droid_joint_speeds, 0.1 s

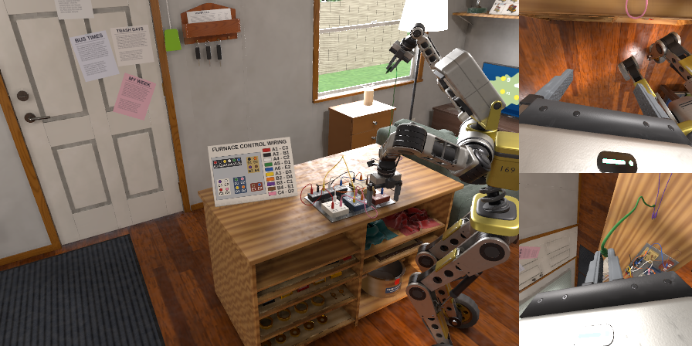R joints 123 53 -66 69 76 -115 102, 478 -424 564, 52 -9 -85, -85 1 -52, 11. L joints -49 138 39 130 -78 57 -155, 331 190 169, 0 0 -100, -72 -70 0, 110. Torso joints 360. Base. Camera 78 1572 990, 46 -77 -45, -87 -49 -5

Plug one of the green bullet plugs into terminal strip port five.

[0.00, 0.00, 0.00, 0.00, 0.00, 0.00, 0.00, 1.00, 0.00, 0.00, 0.00, 0.00, 0.00, 0.00, 0.00, 0.00, 0.000, 0.000, 0.000, 0.00]
